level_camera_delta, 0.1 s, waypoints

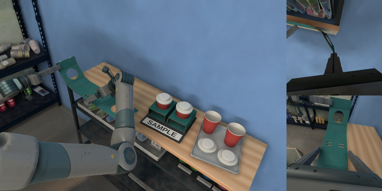R -197 707 871, -56 70 45, 62 0 78, 119. L -428 623 984, 62 0 78, -74 34 59, 2. Base. Camera 724, 4 63 78, 100 -6 0

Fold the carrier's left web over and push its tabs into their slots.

R500501501500501500497 L521480483528501535502 B501500500
